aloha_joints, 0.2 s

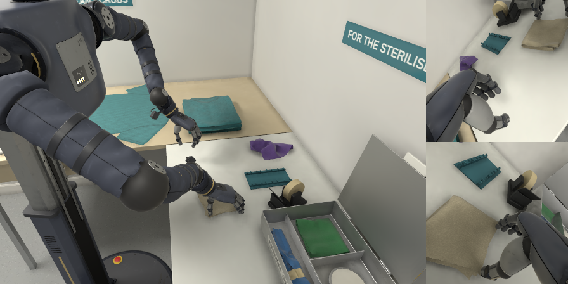R joints 57 13 -115 79 11 -48 94, 480 14 878, 2 0 -100, 94 33 2, 79, tips 15 1 125, 21 93 126, 4 97 126, -13 97 121, -28 98 106. L joints 15 76 -78 123 -14 -41 90, 318 300 952, 1 0 -100, -99 15 -1, 41, tips 16 -19 124, 21 -75 125, 3 -75 125, -13 -76 121, -27 -78 109. Torso joints 937. Base. Camera 496 -663 1611, -6 83 -56, 100 6 -1
[0.269, 1.330, -1.355, 2.139, -0.248, -0.713, 1.571, 0.43, 0.016, -0.019, 0.124, 0.021, -0.075, 0.125, 0.003, -0.075, 0.125, -0.013, -0.076, 0.121, -0.027, -0.078, 0.109, 0.993, 0.233, -2.007, 1.385, 0.187, -0.846, 1.643, 0.83, 0.015, 0.001, 0.125, 0.021, 0.093, 0.126, 0.004, 0.097, 0.126, -0.013, 0.097, 0.121, -0.028, 0.098, 0.106, 0.937, 0.000, 0.000, 0.000]

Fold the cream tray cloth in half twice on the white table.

[0.269, 1.330, -1.355, 2.139, -0.248, -0.714, 1.571, 0.43, 0.016, -0.018, 0.125, 0.021, -0.075, 0.126, 0.003, -0.075, 0.125, -0.013, -0.076, 0.121, -0.027, -0.078, 0.109, 0.983, 0.229, -2.007, 1.373, 0.179, -0.840, 1.646, 0.83, 0.015, 0.001, 0.125, 0.021, 0.093, 0.126, 0.004, 0.097, 0.126, -0.013, 0.097, 0.121, -0.028, 0.098, 0.106, 0.937, 0.000, 0.000, 0.000]
